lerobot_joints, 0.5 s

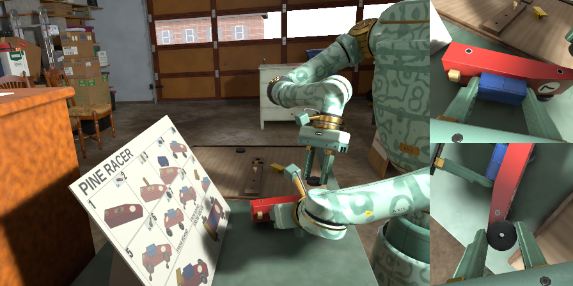R joints 70 21 -80 114 80 -110 -80, 450 -15 836, 32 14 -94, 37 -93 -1, 36. L joints 65 16 -67 46 146 -83 106, 554 22 781, -19 -85 -48, -97 22 0, 54. Torso joints 268. Base. Camera 939 604 1175, -34 -89 -30, -93 37 -6
{"right_j1.pos": 70.1, "right_j2.pos": 21.4, "right_j3.pos": -80.3, "right_j4.pos": 114.0, "right_j5.pos": 80.4, "right_j6.pos": -109.5, "right_j7.pos": -79.5, "right_grip.pos": 33, "left_j1.pos": 64.6, "left_j2.pos": 16.3, "left_j3.pos": -67.2, "left_j4.pos": 46.1, "left_j5.pos": 145.6, "left_j6.pos": -82.7, "left_j7.pos": 106.0, "left_grip.pos": 49, "t1.pos": 268.5, "forward.pos": 0.0, "left.pos": 0.0, "turn_left.pos": 0.0}

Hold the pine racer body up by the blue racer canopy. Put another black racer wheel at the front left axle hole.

{"right_j1.pos": 69.9, "right_j2.pos": 16.6, "right_j3.pos": -80.9, "right_j4.pos": 103.5, "right_j5.pos": 78.4, "right_j6.pos": -107.0, "right_j7.pos": -85.3, "right_grip.pos": 24, "left_j1.pos": 64.5, "left_j2.pos": 16.4, "left_j3.pos": -67.3, "left_j4.pos": 46.4, "left_j5.pos": 145.0, "left_j6.pos": -82.3, "left_j7.pos": 105.4, "left_grip.pos": 40, "t1.pos": 268.4, "forward.pos": 0.1, "left.pos": 0.0, "turn_left.pos": 0.0}
